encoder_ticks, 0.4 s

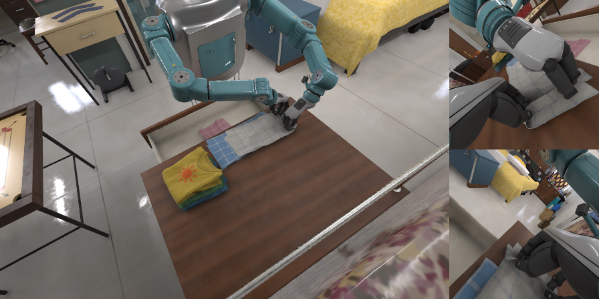R joints 92 11 -92 73 100 -49 -37, 546 72 737, 0 2 -100, 0 100 2, 0, tips 16 42 123, 21 56 125, 4 57 124. L joints 86 15 -70 49 100 -69 -67, 639 70 736, 0 -1 -100, 0 100 -1, 0, tips 16 -43 122, 20 -57 124, 4 -56 124. Torso joints 155. Base. Camera 1053 -409 1430, -55 21 -81, 51 85 -12
3093,2170,1006,2874,3182,1489,1631,0,16,42,123,21,56,125,4,57,124,3021,2224,1251,2604,3187,1258,1289,0,16,-43,122,20,-57,124,4,-56,124,155,0,0,2048

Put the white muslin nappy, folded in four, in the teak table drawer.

3095,2173,1006,2880,3180,1488,1636,0,17,55,118,20,46,121,4,52,122,3024,2225,1251,2609,3186,1256,1295,0,17,-54,118,20,-48,121,4,-52,123,155,0,0,2048
